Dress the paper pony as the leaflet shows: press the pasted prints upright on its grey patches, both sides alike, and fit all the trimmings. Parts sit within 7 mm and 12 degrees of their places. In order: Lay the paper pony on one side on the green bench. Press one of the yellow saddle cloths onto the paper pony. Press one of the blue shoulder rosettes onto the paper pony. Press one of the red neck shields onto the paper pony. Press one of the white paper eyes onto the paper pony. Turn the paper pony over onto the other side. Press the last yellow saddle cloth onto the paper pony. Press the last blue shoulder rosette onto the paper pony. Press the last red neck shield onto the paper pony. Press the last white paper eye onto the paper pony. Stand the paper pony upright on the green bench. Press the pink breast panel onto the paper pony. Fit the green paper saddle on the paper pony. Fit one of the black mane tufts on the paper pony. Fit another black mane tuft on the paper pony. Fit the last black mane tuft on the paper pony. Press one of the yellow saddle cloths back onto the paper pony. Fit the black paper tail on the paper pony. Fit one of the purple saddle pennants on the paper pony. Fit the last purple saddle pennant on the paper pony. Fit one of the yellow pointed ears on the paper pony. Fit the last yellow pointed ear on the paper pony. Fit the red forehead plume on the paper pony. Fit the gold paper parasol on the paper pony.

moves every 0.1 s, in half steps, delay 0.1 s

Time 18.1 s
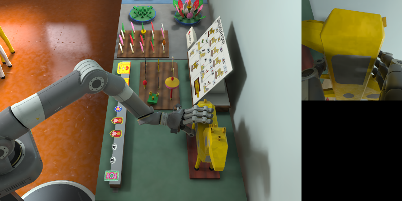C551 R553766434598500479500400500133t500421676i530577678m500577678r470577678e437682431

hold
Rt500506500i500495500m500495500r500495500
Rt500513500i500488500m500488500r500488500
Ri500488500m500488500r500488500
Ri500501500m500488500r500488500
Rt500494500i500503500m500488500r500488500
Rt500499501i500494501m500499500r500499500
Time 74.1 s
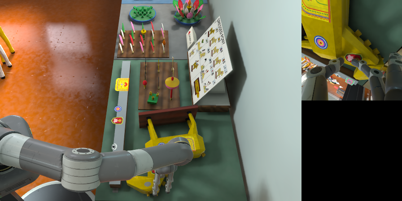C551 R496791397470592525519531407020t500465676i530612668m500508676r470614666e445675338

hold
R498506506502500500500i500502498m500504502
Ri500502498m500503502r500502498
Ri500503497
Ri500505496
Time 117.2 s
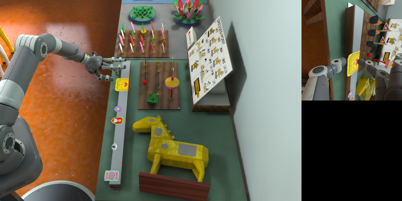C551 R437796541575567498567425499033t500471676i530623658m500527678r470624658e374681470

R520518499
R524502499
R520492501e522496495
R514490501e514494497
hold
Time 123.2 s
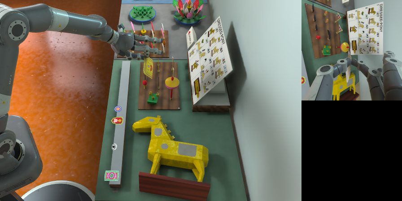C551 R485721501568572517574433488000t500487676i530602674m500505677r470594676e388620424

R533488437495474516500e525480435
R527494441495474516500e527486439
R527500439497474514500e531490439
R529504439497474512500e535494440
R527508439497472512500e539500440
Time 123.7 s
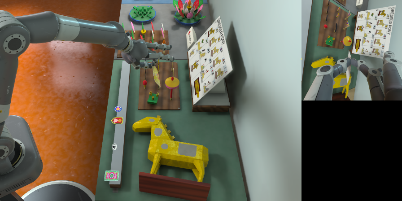C551 R493719484552581529582444511000t500487676i530602674m500505677r470594676e396614405

R525514437495472512500e541504440
R525518437498472510500e543508440
R525522437498470508500e541510444
R525528435498468508500e540514450
R525534433498468506500e544520448
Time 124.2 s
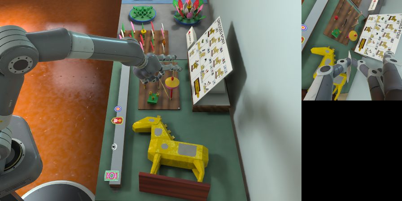C551 R500723468536585538579450535000t500487676i530602674m500505677r470594676e406615390

R527538431500466504500e551526436
R527546427500464502500e557536429
R529552425500464498500e558544423
R531558425500464496500
R531562425500464494500
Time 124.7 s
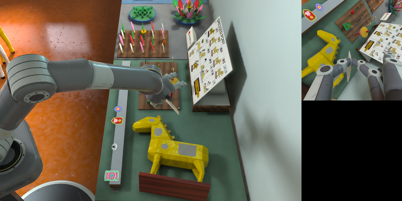C551 R507735448522586546564451560000t500487676i530602674m500505677r470594676e419623373

R531568429500464490500
R533572431503466486500
R533576435503468484500
R533578437505470482500t500514494m500479489
R530572447505474482500
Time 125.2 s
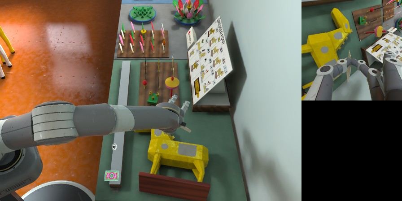C551 R516754430515583554535445576000t500487676i530602674m500505677r470594676e433641352

R528564455505478482500
R522550467503482486500
R515538477502488490500
R509522486502494494500
hold
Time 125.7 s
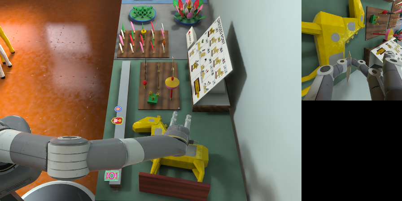C551 R523769420515579560514439578000t500487676i530602674m500505677r470594676e440660338

hold
hold
hold
hold
R500518496t500513494m500482490
R502534490498502500500t500512495m500484492
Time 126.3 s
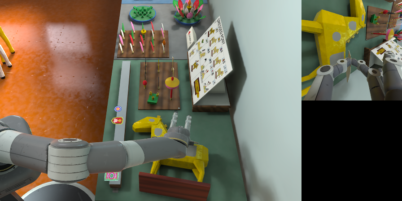C551 R523769420516579560513438578000t500487676i530602674m500505677r470594676e440661337

R503534488496502500500t500511496m500485493
R500526492494500500500t500510496m500487494
R498520492486500501500t500509496
R498516490478500505500m500488494
R498514490474500507500
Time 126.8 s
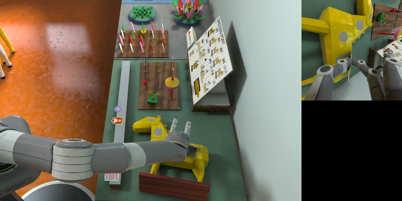C551 R523777417516582555514443581000t500487676i530602674m500505677r470594676e442663340

R498514490470500505500t500508497m500489495
R498514494466500506500
R498510500466500506500
R502506504464500506500
R502506506462500506500
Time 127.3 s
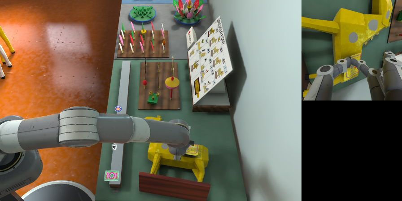C551 R523781415511595531517468593000t500487676i530602674m500506677r470594676e444655361

R502506510462500506500
R502506510462500506500
R502506510464500506500
R501506512466500506500
R502504510470500507500
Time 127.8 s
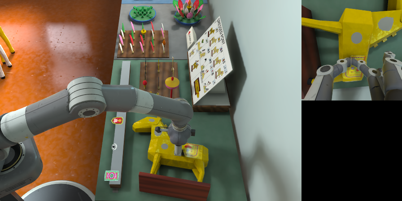C551 R523783416505600498518502598000t500487676i530602674m500506677r470594676e445656387

R502506508476500505500
R500510506484500501500
R500514502490500500500
hold
hold
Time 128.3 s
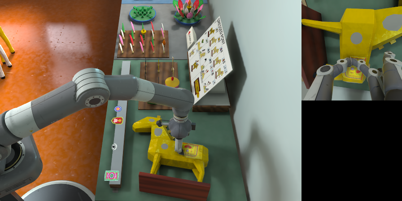C551 R523784417502598479518521596000t500487676i530602674m500506677r470594676e446662400

R500510498500500502500
hold
hold
Rt500497499m500504501
hold
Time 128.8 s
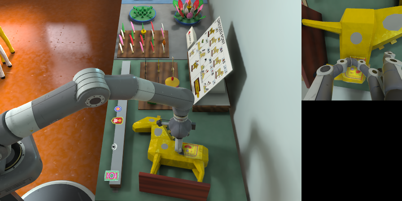C551 R523784417501598478518521596000t500487676i530602674m500506677r470594676e446663401

Rm500504501
Rt500497499m500505502
Rt500497499
Rt500496499
Rt500496500
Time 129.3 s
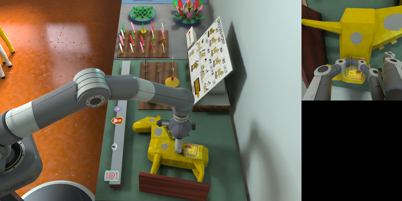C551 R523784417501598478518521596000t500484674i530602674m500507677r470594676e446663400

Rt500495500
hold
hold
hold
Rt500492502i500501500
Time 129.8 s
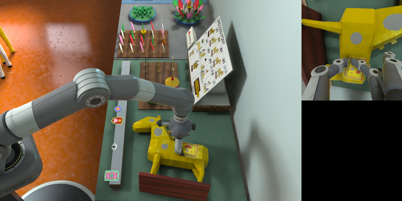C551 R523784417501598478518521596006t500478674i530602674m500507677r470594676e446663400

Rt500490503
Rm500505502
Rt500491502
Rt500493501
Rt500495500
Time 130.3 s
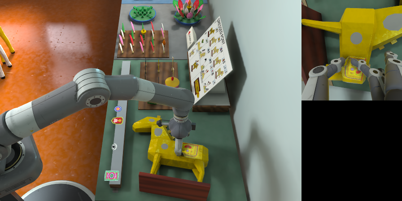C551 R523784417501598478518521596015t500468677i530603674m500507677r470594676e446663400

Rt500497498
hold
Rt500495499m500505502
Rt500494500
Rt500493500
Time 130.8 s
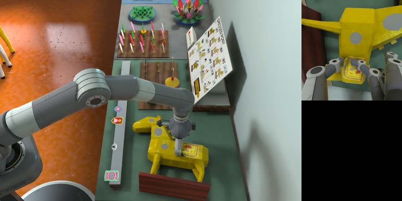C551 R523784417501598478518521596018t500465676i530603674m500506676r470594676e446663400

R498506498t500493500m500505502
Rt500493500m500505502
Rt500494500
Rm500505502
R500500500m500505502
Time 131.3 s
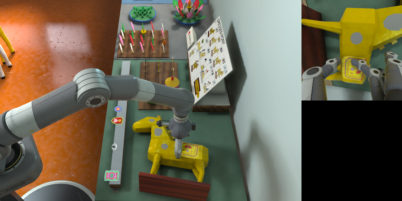C551 R523784417501598478518521596029t500455676i530603674m500508677r470594676e446663400

hold
Rm500505502
hold
hold
R498508500
R498512500
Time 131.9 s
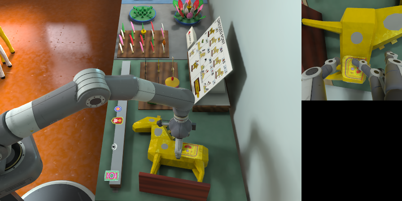C551 R523784417501598478518521596033t500454676i530603674m500510677r470594676e446663400

Rm500503501
R500508498
R512496499494500502500m500503501
R528484499490500504500m500503501
R542488500492500502500m500502501
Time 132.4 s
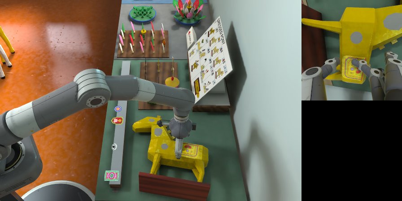C551 R524784417501597477517523596033t500454676i530603674m500510677r470594676e446665401

R546502496494500500500m500502501
R530516495496500500500m500503501
R510522496
Rm500503501
R498510496m500505502
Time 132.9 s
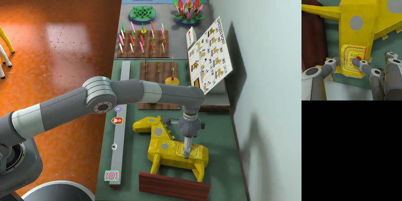C551 R533784417500596472517528595033t500453676i530603674m500510676r470594676e449676404

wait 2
Rm500505502
hold
Rm500505502
hold
Rm500505502
hold
R500504496t500504500i500521484m500507503r500530481
R500480498t500512500i500522483
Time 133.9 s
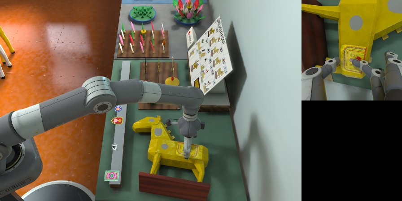C551 R533785417500596472517527595034t500453676i530603674m500511675r470594676e449676404

R496456506500502498500t500512500m500506503
R473450527502512492500t500512500r500508493
R450460548505522486500t500512500
R437474557505526482500t500512500
R431482559505528480500t500512500
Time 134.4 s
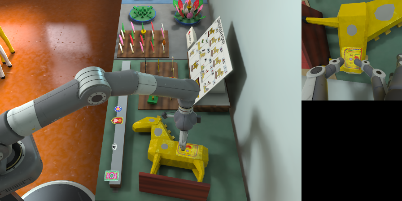C551 R527776422503596474527524593026t500467676i530624657m500517678r470624658e444664406

R429486559507528478500t500501499i500500501m500498499
R429488559507526474500t500502499i500496504m500493498r500496503
R429492559507524474500t500501500i500500501m500499500r500501500
R427494561507522474500t500505499i500499501m500497499r500499501
R429496559507522474500t500507499i500497503m500495498r500495504
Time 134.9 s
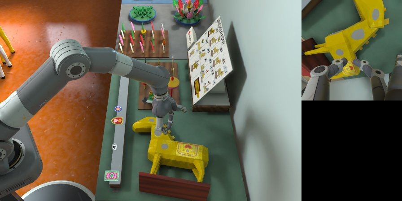C551 R508772438519596477553509584014t500476675i530623658m500513677r470623658e429644415

R429496557509524474500t500502500i500501499m500504501r500501499
R429498557509522472500m500503501r500502498
R429502555509522472500t500501501m500506502r500504497
R432504553509520474500t500501501
R436506549509518474500e415502562
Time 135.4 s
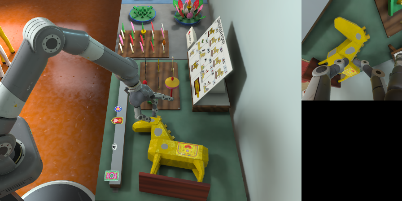C551 R489772454538590480570486570012t500480675i530624658m500515677r470624657e407636432

R434508547511520474500e417508558
R432510549511520472500e417514556
R432512549513518473500e411522558
R434516547515518473500
R436516543515518473500
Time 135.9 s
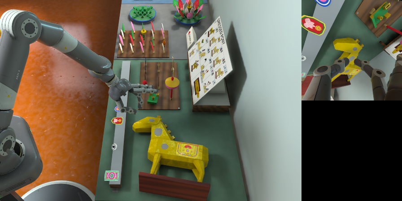C551 R471774467556581481575461554013t500481676i530625657m500517678r470625657e384639447

R434520543517516473500
R434522541519514473500
R436524537521514473500
R440528533523512475500
R443530529525510475500
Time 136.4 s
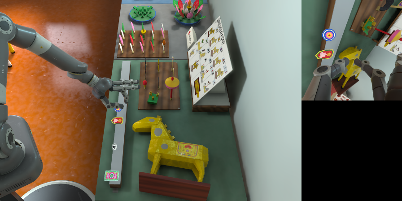C551 R454779479572568485568435533013t500481676i530625657m500517678r470625657e353653461

R445534526527510475500
R447536522527508477500
R453534516525504481500
R461530510523502485500
R474524507519502487500
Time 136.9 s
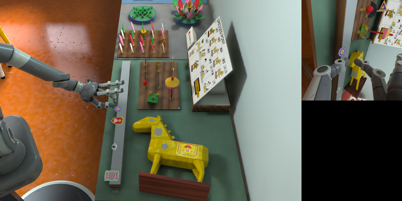C551 R439788486584554493555417509013t500481676i530625657m500517678r470625657e323675463

R482520505514500491500e460546490
R490512504e478522493
R496504500502500498500e492508498
Re500500500
hold
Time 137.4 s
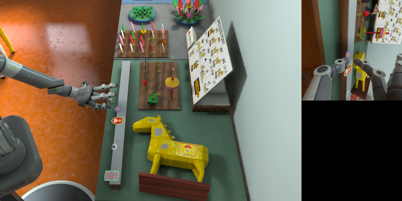C551 R435792487588548498548412499013t500481676i530625657m500517678r470625657e313685461

hold
R504516498500500496500
R510540498498500490500
R514546501499500488500
R518536501500500490500
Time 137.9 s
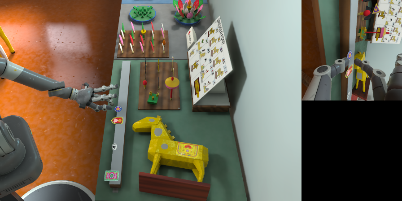C551 R436796487589545498545411499013t500481676i530625657m500517678r470625657e313692461

R518518499
R514502499500498498500
R508488498
R504478498
R504474500
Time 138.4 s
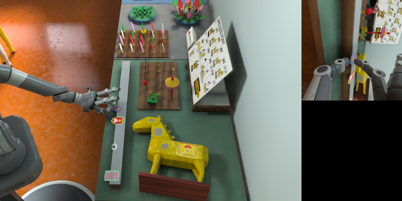C551 R440800487591540498540409499013t500481676i530625657m500517678r470625657e313700462

R506474500
R506468500
R506458500t500501499
R506444496498500502500
R506432492494500502500
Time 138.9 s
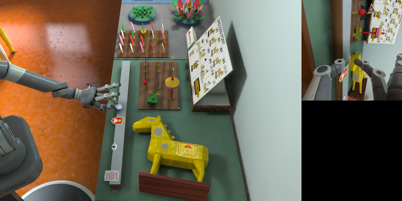C551 R441791487591541499541409499013t500480676i530625657m500517678r470625657e312694461

R509418482484498505500
R515406471473496511500
R522404461469494515500e555362482
R528408457469492517500e565362473
R532416455471490519500e572370463
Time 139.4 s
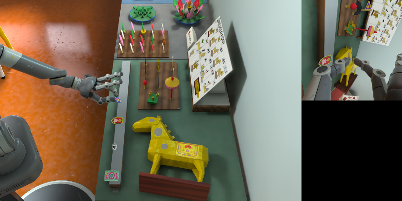C551 R444768481588547494547414517012t500481675i530625657m500517678r470625657e319666458

R536424454473488521500t500500501e580378454
R542436454477486523500e587386446
R546446454481484525500e595394436
R550456454485482527500
R552466454487482527500
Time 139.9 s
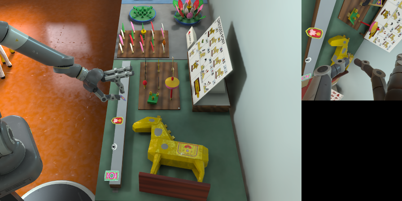C551 R454749469578563492559432544012t500481676i530625657m500517678r470625657e341633444

R550476456491482526500
R544486462495484524500e583454436
R540492468497484522500t500499500e573466443
R535496474499486518500e564476449
R531498475499488516500e558482455
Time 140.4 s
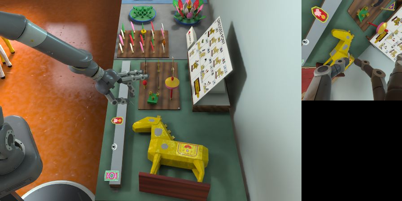C551 R467744458562579498564451559012t500481676i530625657m500517678r470625657e366616426

R529500479499488514500t500500499e556486457
R529502479501488514500e556490455
R529506477501488514500e554492456
R527506477503488514500e552496458
R527506481503488514500
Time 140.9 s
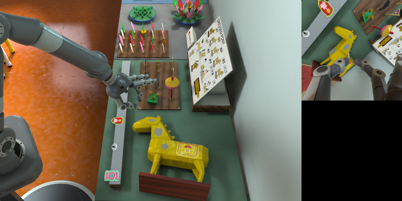C551 R475744452551586504563460567013t500481675i530625657m500517678r470625657e382613414

R527508481503488512500
R529508479503488512500
R527512477503488512500e550506460
R529514477505488512500e548510462
R529516479505486512500t500500501e550512460
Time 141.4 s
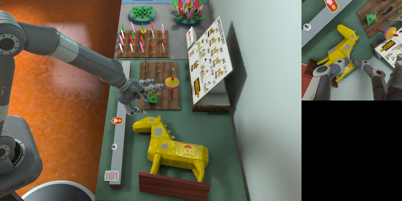C551 R483747446539591511559466573013t500481675i530625657m500517678r470625657e395614403

R531518475507486512500e554516456
R535522474509484514500e560520449
R537526472509482514500e566526447
R542530468511478513500e569534441
R546538462517476513500e575544431
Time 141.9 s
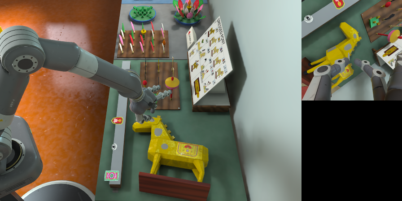C551 R491752440525594522552468579013t500481676i530625657m500517678r470625657e411619392

R548544458522474511500e580556418
R546548456524472505500e576564405
R540548458526472499500
R530546461526474493500
R522540465527478489500t500500499
